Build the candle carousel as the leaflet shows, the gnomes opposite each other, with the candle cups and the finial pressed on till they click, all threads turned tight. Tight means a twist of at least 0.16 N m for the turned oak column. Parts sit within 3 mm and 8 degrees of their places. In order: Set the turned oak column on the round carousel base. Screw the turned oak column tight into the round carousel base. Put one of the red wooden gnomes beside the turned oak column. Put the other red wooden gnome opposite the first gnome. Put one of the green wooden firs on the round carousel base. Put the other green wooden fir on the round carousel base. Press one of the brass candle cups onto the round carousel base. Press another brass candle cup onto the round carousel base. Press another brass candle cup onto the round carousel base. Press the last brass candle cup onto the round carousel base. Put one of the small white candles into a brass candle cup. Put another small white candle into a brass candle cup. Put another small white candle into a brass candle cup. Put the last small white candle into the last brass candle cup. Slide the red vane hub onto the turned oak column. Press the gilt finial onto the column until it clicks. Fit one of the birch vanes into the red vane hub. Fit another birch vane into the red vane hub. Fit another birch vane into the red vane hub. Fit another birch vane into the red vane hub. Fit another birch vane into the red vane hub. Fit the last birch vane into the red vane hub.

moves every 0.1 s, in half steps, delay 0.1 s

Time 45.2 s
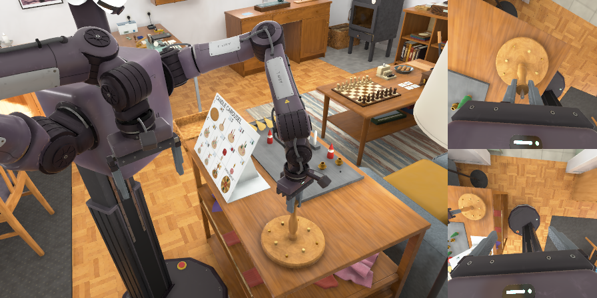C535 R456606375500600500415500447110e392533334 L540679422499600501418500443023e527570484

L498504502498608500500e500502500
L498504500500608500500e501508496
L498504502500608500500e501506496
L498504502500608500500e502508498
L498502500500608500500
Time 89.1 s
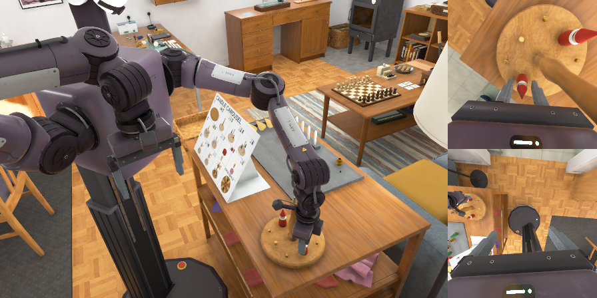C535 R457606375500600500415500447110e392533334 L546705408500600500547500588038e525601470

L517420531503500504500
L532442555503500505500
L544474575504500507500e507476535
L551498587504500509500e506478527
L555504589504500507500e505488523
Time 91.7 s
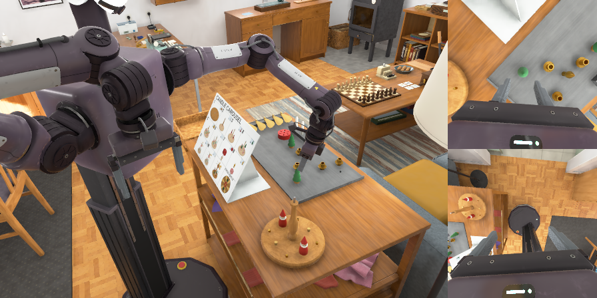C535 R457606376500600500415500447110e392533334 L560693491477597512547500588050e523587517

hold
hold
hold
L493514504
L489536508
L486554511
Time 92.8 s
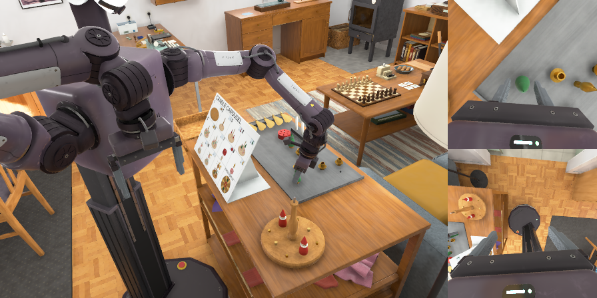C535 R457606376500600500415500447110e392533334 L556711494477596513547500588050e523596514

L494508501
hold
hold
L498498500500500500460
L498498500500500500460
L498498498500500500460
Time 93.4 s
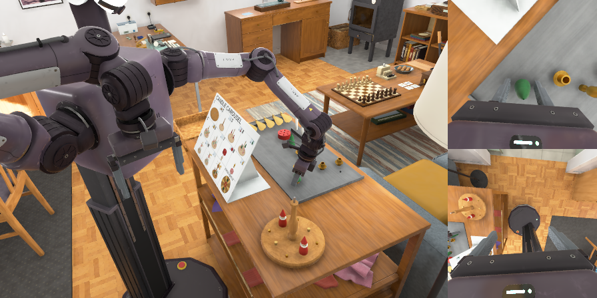C535 R457606376500600500415500447110e392533334 L555714494477597512547500588050e523598514

hold
hold
L498498500500500500460
L498498500500500500490
L496498501500500500490
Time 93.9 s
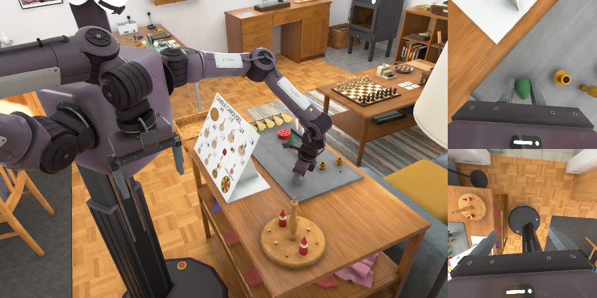C535 R457606376500600500415500447110e392533334 L555714494477596512547500588032e523598513

L496498501500500500490
L498498498500500500490
hold
hold
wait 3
L498482500e502486500
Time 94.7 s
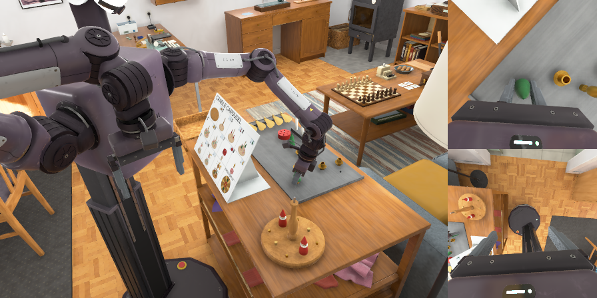C535 R457606376500600500415500447110e392533334 L555714494476596512547500588031e523598513

L497466496
L497456474
L499456445
L500468420
L500482402
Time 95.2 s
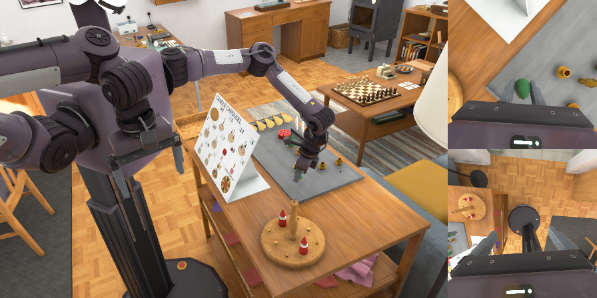C535 R457605376500600500415500447110e392533334 L555705486477597512547500588031e523593513

L499490396
L499494396e516508419
L499494398500502498500e511504416
L501492398
L499494396
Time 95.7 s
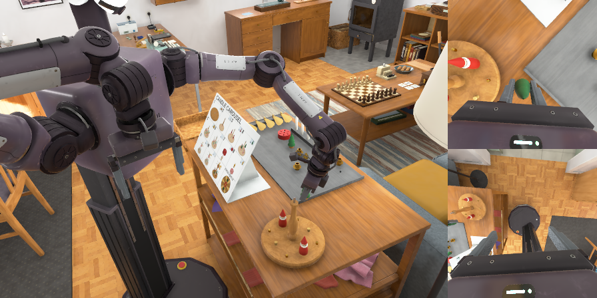C535 R457606375500600500415500447110e392533334 L556703457477597513548500588031e528595494

L499496398
L498496404
L499496415
L499496437
L499496457
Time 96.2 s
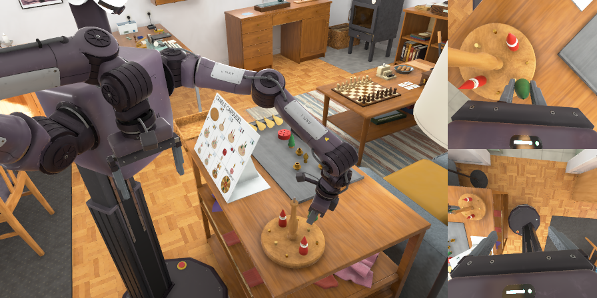C535 R457606375500600500415500447110e392533334 L556702430477597513548500588031e525599469

L498498480
L497498496
hold
hold
hold
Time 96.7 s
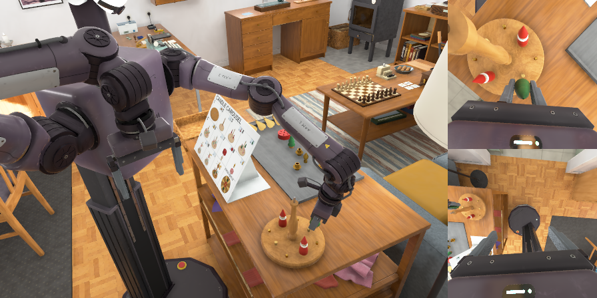C535 R457606375500600500415500447110e392533334 L557702426477597513548500588031e522601460

hold
L495498505
hold
L495496505
hold
hold
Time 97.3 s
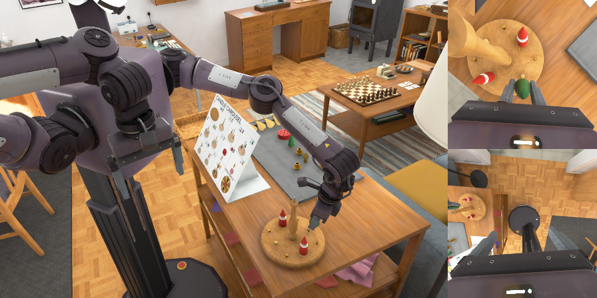C535 R457606375500600500415500447110e392533334 L557702427477597513548500588031e522601461

hold
L489504508
L484510511
L482512512
L484512511
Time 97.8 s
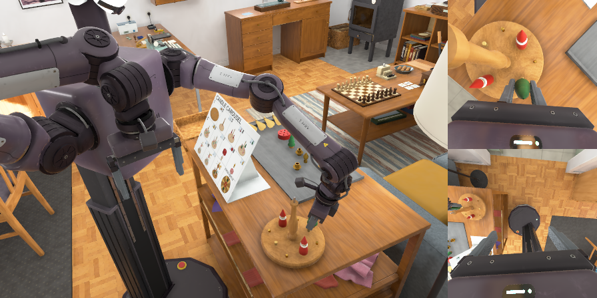C535 R457606375500600500415500447110e392533334 L555704428477597513548500588031e523601464

L488514509
L493514506
L495512503
L496510501
L498508500
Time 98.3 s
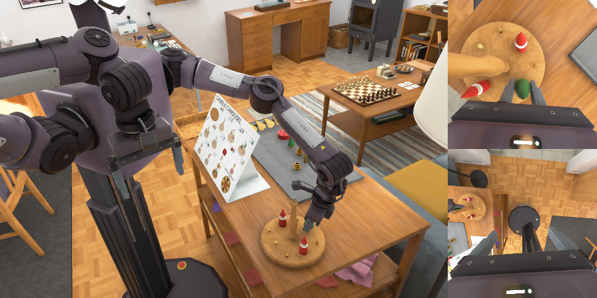C535 R457606375500600500415500447110e392533334 L553708429477597513548500588031e523603466

L498510502500500500500
L497508505
hold
hold
hold
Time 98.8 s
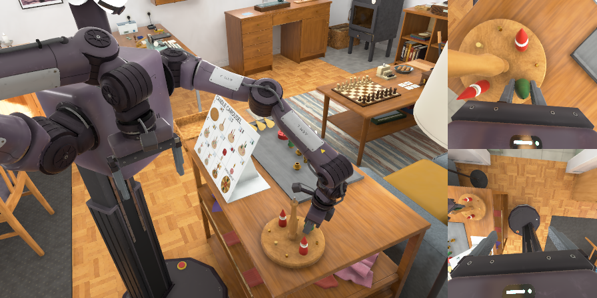C535 R457606375500600500415500447110e392533334 L553709429477597513548500588031e522604464

hold
L496506503
L496512503
hold
L497502505
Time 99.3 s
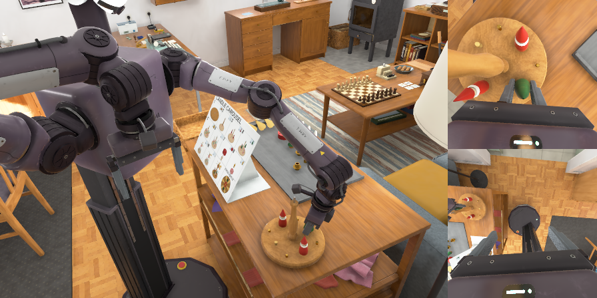C535 R456606375500600500415500447110e392533334 L553711429477596513548500588031e521605463

hold
hold
L497502505500500500512
hold
hold
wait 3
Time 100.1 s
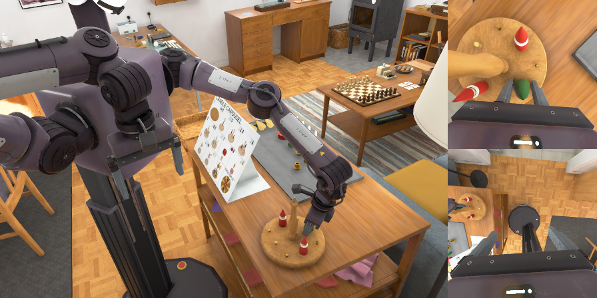C535 R457606375500600500415500447110e392533334 L553711429477596513548500588043e521606463

L500486500
L504464497
L509440494
L515420493e512450498
L518414507500502500507e514436507
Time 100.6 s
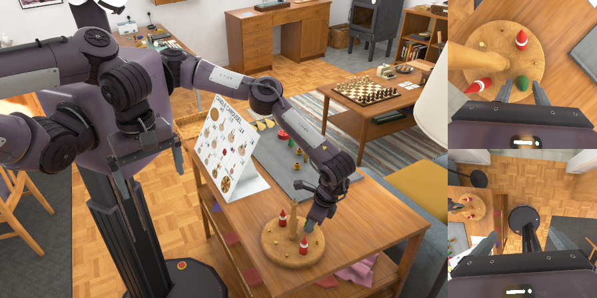C535 R457606375500600500415500447110e392533334 L555704428477597513548500588043e523602464

L517420531500506500500e518436527
L513442561500508500500e517452554
L506474589500510502500e514470569
L504494605500512502500e512480575
L502502608500512500500e507488580
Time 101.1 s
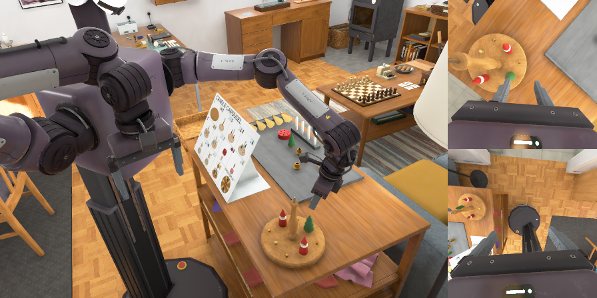C535 R456606375500600500415500447110e392533334 L559687439478597514553500585050e528586477

L502504606500512500500e501490575
L500506606500512500500e496492568
Re504498501 L501504604500512500500e492496569
L501506604500512500500
L501504604500512500500
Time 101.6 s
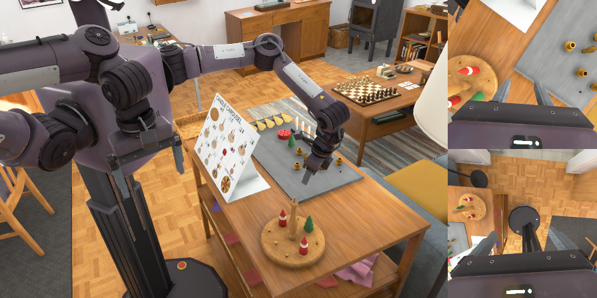C535 R457606375500600500415500447110e392532334 L560689469480597516562500578050e527582500

L503500604500512500500
L500504606502512500500
L501504604502512500500
L503504602500512500500
L503504602500512500500
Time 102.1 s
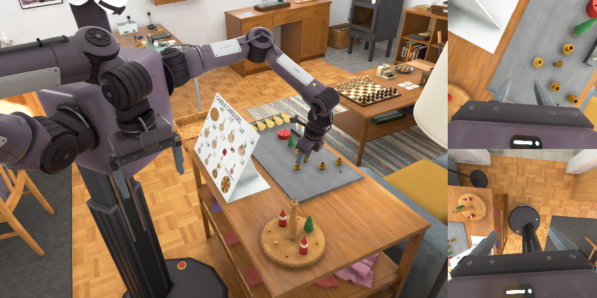C535 R457606376500600500415500447110e392533334 L561690498482597519571500570050e522582518

Re506498501 L501504602502512500500e476512544
L501502604502512500500e478514541
L499504604500512500500e477514537
L501504602500512500500e479512529
Re502500502 L502502598500512500500e481514524
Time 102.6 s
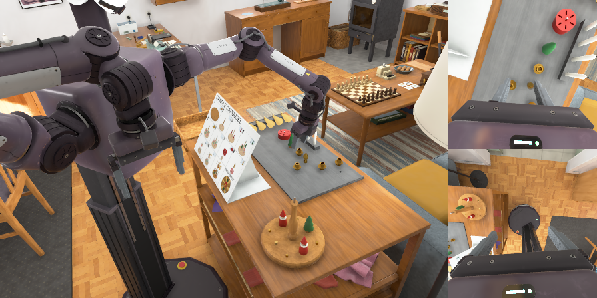C535 R457606376500600500415500447110e392533334 L563692528484596521579500561050e514585531

L502500589502510498500e484512520
L499502576502508500500e489510508
L499502555500508500500e496508503
L499500533e498504500
L499496513
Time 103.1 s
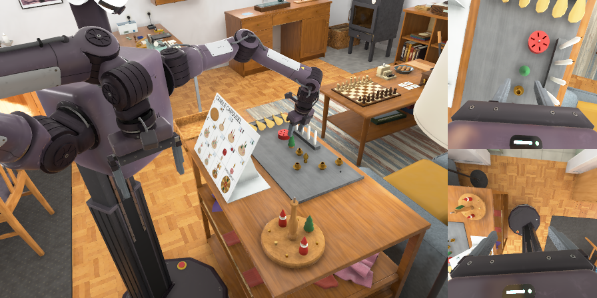C535 R457606376500600500415500447110e392533334 L563693551485596522585501553050e510587536

hold
hold
hold
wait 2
L497498495
hold
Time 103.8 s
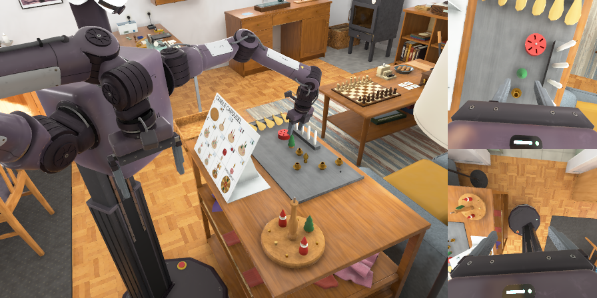C535 R457606376500600500415500447110e392533334 L564693552486597522585500553050e510587537

hold
L498498498
hold
L498500500
L495514503
L491532506
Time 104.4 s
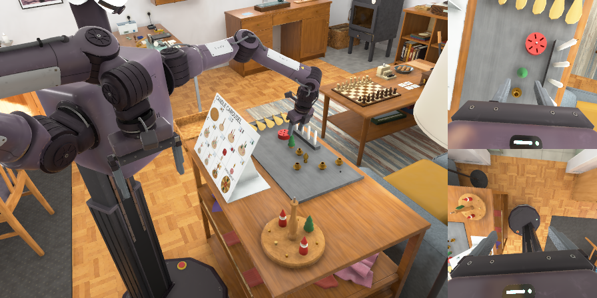C535 R457606376500600500415500447110e392533334 L564694552486597522585500553050e510587536

L490550512
L489564515e508542482
L488562513e503544483
L488552513
L493536508
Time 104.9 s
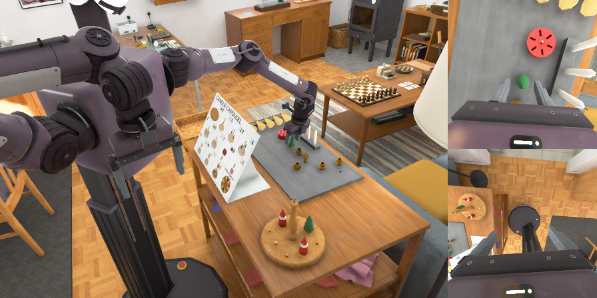C535 R457605376500600500415500447110e392533334 L561710555485596522585501553050e512596533

L495522503
L494508501
hold
hold
L498496500502500498460
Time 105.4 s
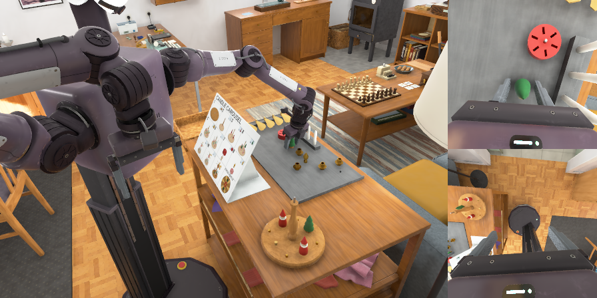C535 R457606376500600500415500447110e392533334 L561714556486597522585500553050e513600531

L498498500502500498460
L498498498500500500460
hold
L496496499500500500460
L496496501500500500467
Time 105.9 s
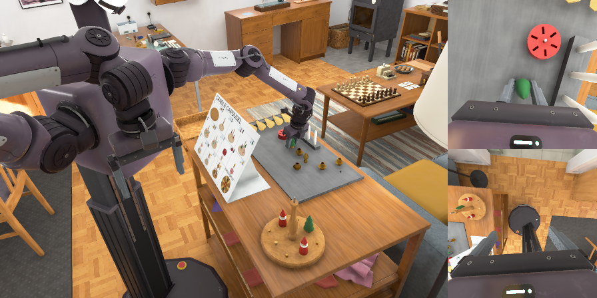C535 R457606376500600500415500447110e392533334 L561714556486596522585500553033e513600531

hold
L498498498
hold
hold
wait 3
L496480499
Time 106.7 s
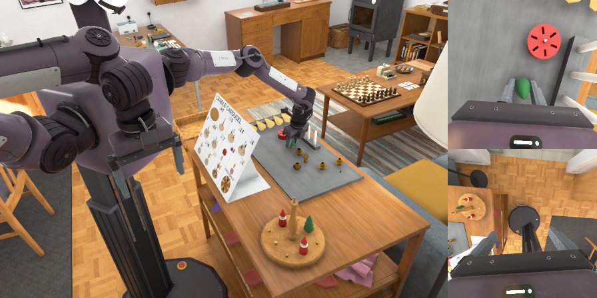C535 R457606376500600500415500447110e392533334 L561714556486596522585500553031e513600531

L495464495500502500500
L490450473500508500500
L485444450500512500500
L478450425500514500500
L473460408500516500500
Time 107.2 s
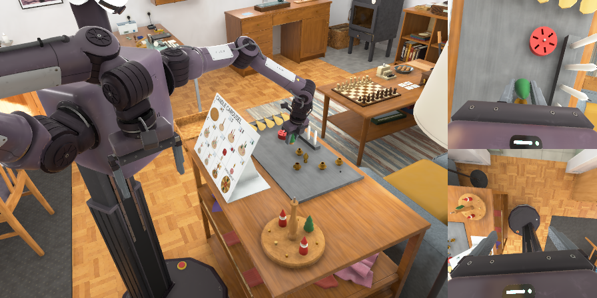C535 R457606376500600500415500447110e392533334 L559705551488597523588500548031e509592538

L473466399500518500500
L473470397500518502500
L471472398500518502500
L471472398498518500500e517490484
L471472398498518500500
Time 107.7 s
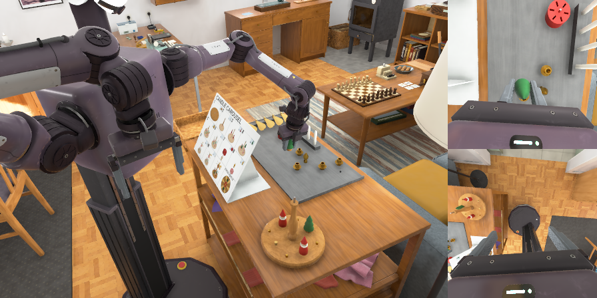C535 R457606376500600500415500447110e392533334 L552695523492596525595499533031e507589540

L471472398500518500500
L471472400500518500500
L473470397500516500500
L470472396500516502500e545480442
Re502500502 L471472398500518502500e547464429
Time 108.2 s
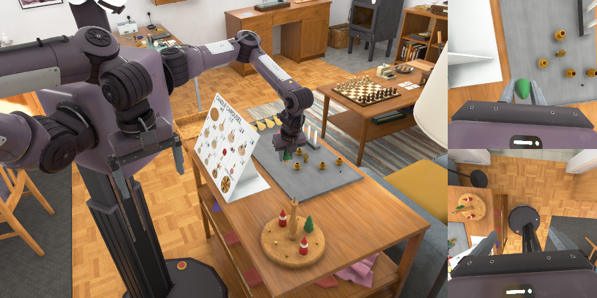C535 R457606376500600500415500447110e392533334 L545688495497597526599499516031e514587532

L473470397500518500500e543462422
L471470398500518500500e538464417
L471470400500518500500e532460410
L471470400498518500500e525458405
L471472398498518500500e518458398
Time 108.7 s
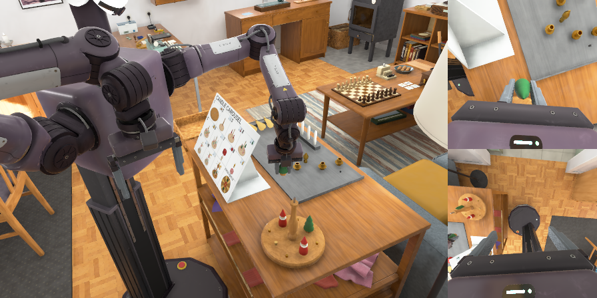C535 R457606375500600500415500447110e392533335 L537680466501596527600499499031e525577510

L471474400500518500500e509456394
L473472397500518500500e500464394
L473470397500518500500e491464396
L473472397498518500500e486476401
L473480401498518500500e483492408
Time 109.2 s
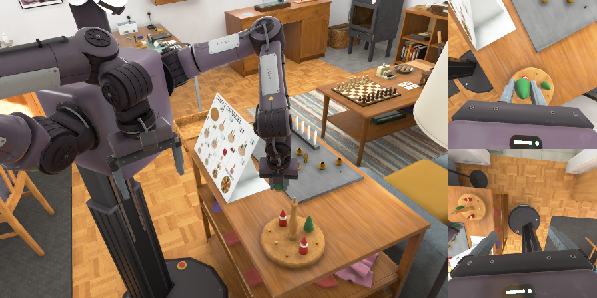C535 R457606375500600500415500447110e392533334 L530672437506596526598499481031e526566481

L473510408500518500500e480510406
L477542419500518500500
L487574448498518500500
L495596477498518500500
L499598496498516500500
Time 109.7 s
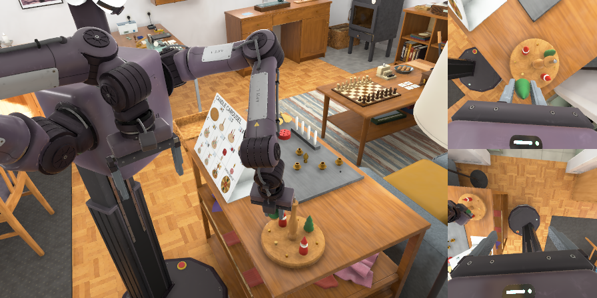C535 R456606375500600500415500447110e392533334 L524679414509596525593500464031e521571458

L501588504498514498500
L499568506498512498500
L499546504500508500500
L498524502500504500500
hold
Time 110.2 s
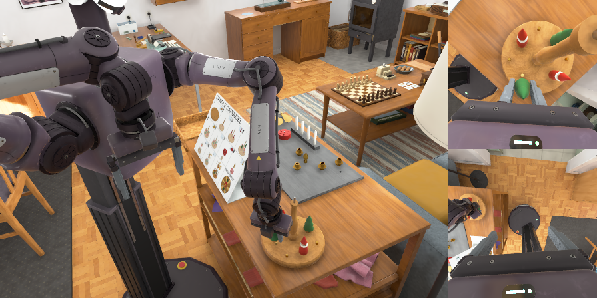C535 R457606375500600500415500447110e392533334 L524701413512596523588500453031e520585452

hold
hold
hold
hold
L501498506
hold
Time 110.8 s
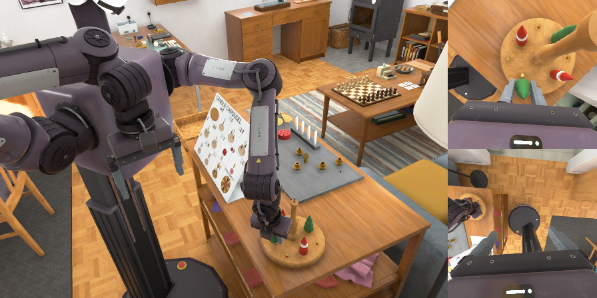C535 R456606375500600500415500447110e392533334 L524702413512597523588500453031e520585452

L501500504
hold
hold
L502504510
L503508516e507518515
L506512517e508522519
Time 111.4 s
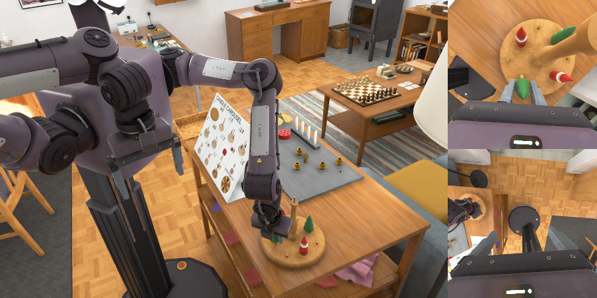C535 R456606375500600500415500447110e392533334 L524703414512597523588500453031e520585453

L508514517e505518515
L503516514e504524507
L501516506e501526504
L499512504e501524504
L500506502e499516504
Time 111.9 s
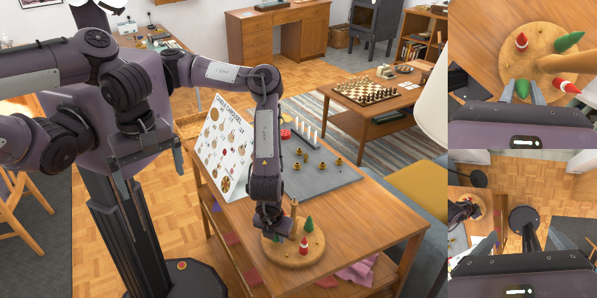C535 R456606375500600500415500447110e391533334 L526707417512597523588500452031e522592457

L498510502
L498510502
hold
hold
hold
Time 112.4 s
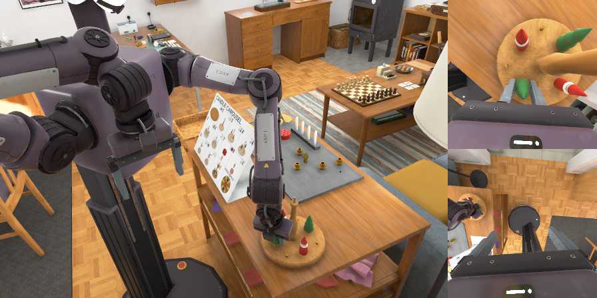C535 R456606375500600500415500447110e392532334 L526710417512597523588500453031e521594457

L498506502
L498512502e498518498
L498508502e498516500
hold
hold
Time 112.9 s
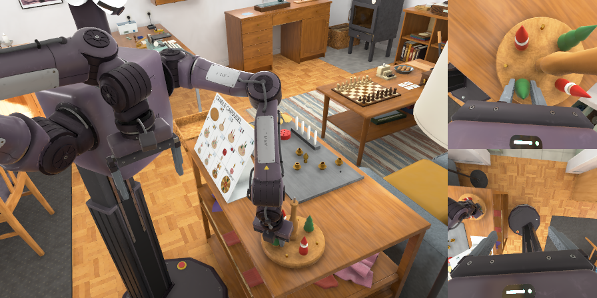C535 R456606375500600500415500447110e392533334 L526711417513596523588500452031e521596458

hold
L498502502500500500512
hold
hold
hold
L500496502
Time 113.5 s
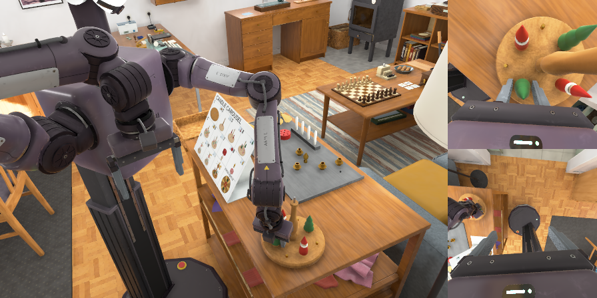C535 R456606375500600500415500447110e392533334 L526711417513596523588500452043e521597457

L497476496
L492454491
L489430486
L489412484500500500484e504446501
L491402486e501426496
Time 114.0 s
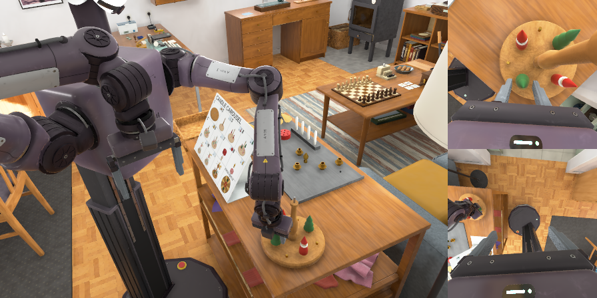C535 R457606375500600500415500447110e392532334 L525702415513597523588500452043e522591458

L494400491e494416493
L500402510e493408508
L509408533e496408529
L521436561e506436556
L532466585e512460575
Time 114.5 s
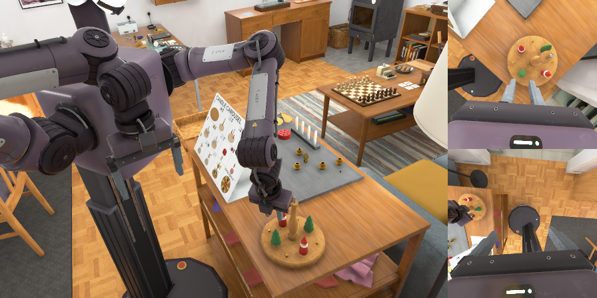C535 R456606375500600500415500447110e392533334 L524675415513597523588499452027e522567461

L536492597
L539506598
L537510599e512510587
L536510597e506510589
L534512597500502500500e498504586
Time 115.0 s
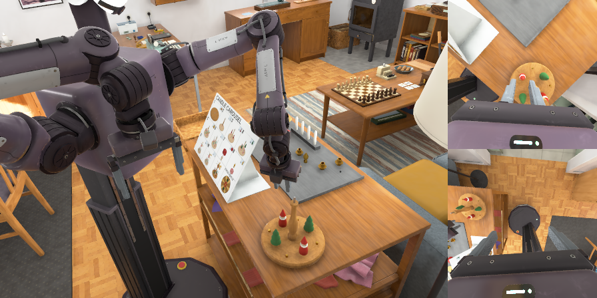C535 R457606375500600500415500447110e392533334 L535672441512597523588500452027e525562485

L536510597500506500500e492514591
L540510594500516500500e489534602
L542512593502526500500e481540604
L549512590502532498500e472544600
L558510584500532498500e467548589
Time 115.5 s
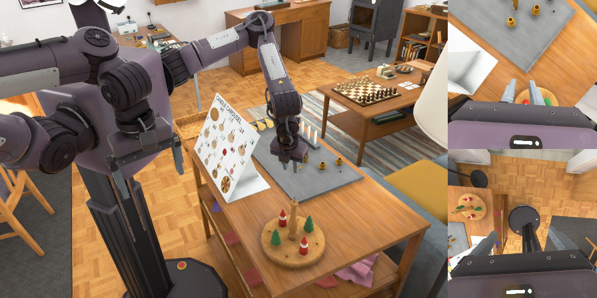C535 R457606375500600500415500447110e392533334 L546676467515597521582500442027e522569513

L565510578500532500500e468542570
L570510571500532500500e472538553
L575510566502532498500e476532540
L579510563502534498500e484520524
L580508561500534500500e489514515
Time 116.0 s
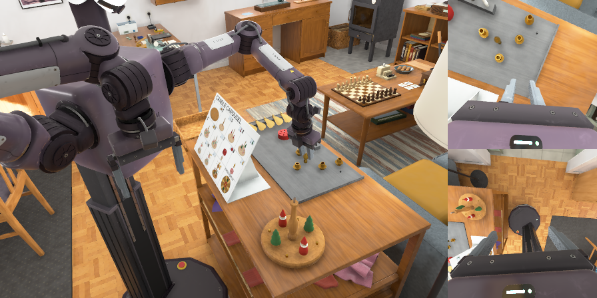C535 R457606376500600500415500447110e392533334 L565679489520597515560500420027e513580533

L578508561500532500500e495516507
L578510561500532498500
L578510559500532498500
L577516557500532498500
L573528554500532498500
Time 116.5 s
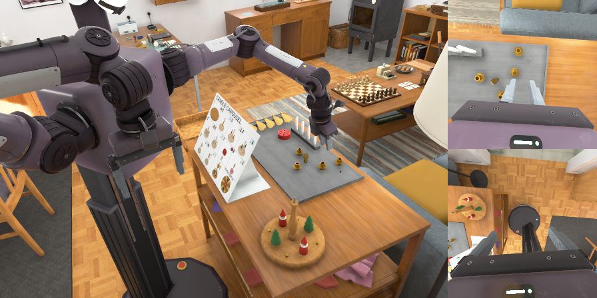C535 R457605376500600500415500447110e392533334 L588683507524597508533500406027e513583534

L558544543500532500500
L541556530500528500500
L519552514502522498500
L505540503502514498500
L498520498500508498500
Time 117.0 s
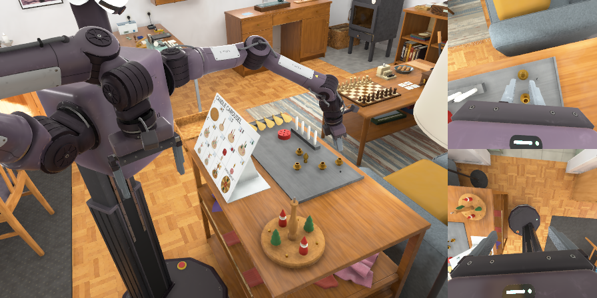C535 R457606376500600500415500447110e392533334 L603696518525597502506500400027e519591523

L495504497
hold
hold
L498498498
hold
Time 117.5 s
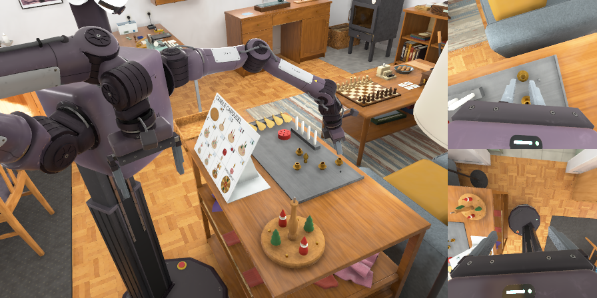C535 R457606376500600500415500447110e392533334 L603699518526597501503500400027e519592523

L500504498
L502516498
L505528497
L509538496
L507540496
